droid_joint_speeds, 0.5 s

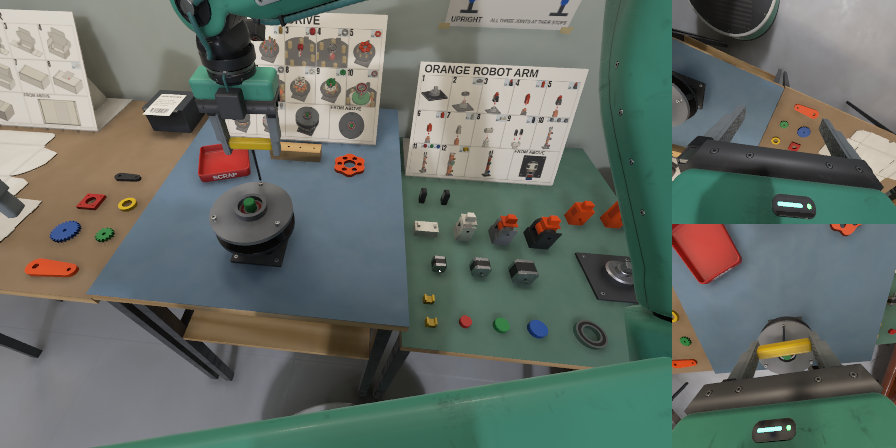R joints 126 3 -117 84 -51 73 77, 564 74 191, 2 0 -100, -17 -99 0, 71. L joints 108 77 -79 120 109 -112 47, 421 400 236, 0 0 -100, 0 100 0, 110. Torso joints 505. Base. Camera 131 -8 491, 63 -9 -77, -14 -99 0

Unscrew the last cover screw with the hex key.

[0.26, -0.18, -0.37, 0.00, 0.44, -0.23, 1.91, 0.44, 0.00, 0.00, 0.00, 0.00, 0.00, 0.00, 0.00, 0.00, 0.000, 0.000, 0.000, 0.000]
